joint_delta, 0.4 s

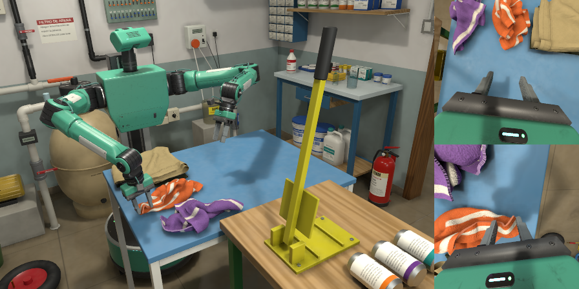R joints 101 25 -123 66 -60 65 23, 734 -191 848, -2 14 -99, 13 -98 -14, 42. L joints 102 50 -96 100 106 -66 -45, 634 194 1000, 17 -41 -90, -98 0 -18, 60. Torso joints 565. Base. Camera 1854 -438 1586, -81 41 -41, 47 88 -5

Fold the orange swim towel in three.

R501497501502500501505486 B500500500
